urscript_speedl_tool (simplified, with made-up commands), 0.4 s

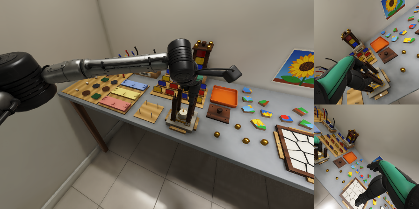R 410 45 189, 0 100 1, 16 -1 99, 96, tips 15 -12 123, 21 106 124, 4 106 125, -13 107 122, -28 104 102. L 121 296 343, 8 100 3, -45 6 -89, 4, tips 15 -34 124, 18 -60 126, 6 -45 62, -10 -43 56, -22 -42 51. Base. Head 9 33. Camera 462, -2 68 73, 100 3 0

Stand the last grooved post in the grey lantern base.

right: speedl(in_tool([0.000, 0.000, 0.000, 0.00, 0.00, 0.00]), a=5)
right: rq_move(0)
right: set_thumb([0.000, 0.000, 0.000])
right: set_index([0.000, 0.000, 0.000])
right: set_middle([0.000, 0.000, 0.000])
right: set_ring([0.000, 0.000, 0.000])
right: set_little([0.000, 0.000, 0.000])
left: speedl(in_tool([-0.003, 0.003, 0.037, 0.00, 0.00, 0.00]), a=5)
left: rq_move(255)
left: set_thumb([0.003, -0.002, -0.002])
left: set_index([0.000, 0.000, 0.000])
left: set_middle([0.000, 0.000, 0.000])
left: set_ring([0.000, 0.000, 0.000])
left: set_little([0.000, 0.000, 0.000])
set_base([0.000, 0.000, 0.000])
set_head([0.00, 0.00])
